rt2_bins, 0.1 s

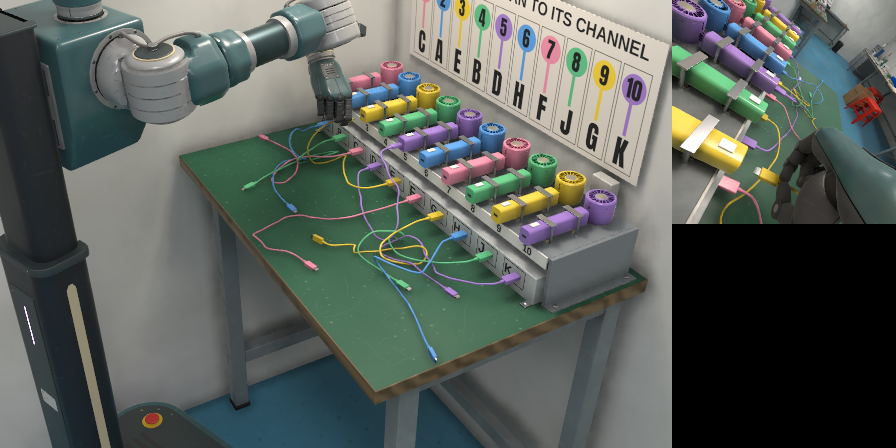R 576 -85 113, 1 -1 -100, -46 -89 1, 0, tips 17 38 106, 19 52 108, 6 44 68, -10 41 61, -22 41 55. Base. Camera -626 -1095 892, 64 54 -55, 65 -76 0

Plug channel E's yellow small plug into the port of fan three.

0 129 127 128 129 129 128 254 128 128 128 128 128 128 128 128 128 128 128 128 128 128 128 128 128 128
